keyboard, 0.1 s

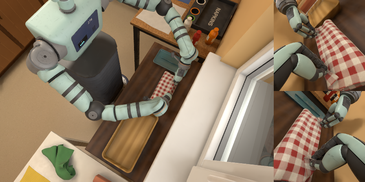R 152 925 275, 1 100 1, 72 -1 70, 0, tips 13 25 104, 18 36 103, 4 37 105. L 220 926 392, -1 100 -1, 31 2 95, 0, tips 10 -29 103, 17 -32 102, 6 -37 105. Base. Camera 984, -1 94 34, 100 1 0

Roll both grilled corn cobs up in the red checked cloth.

L> f1
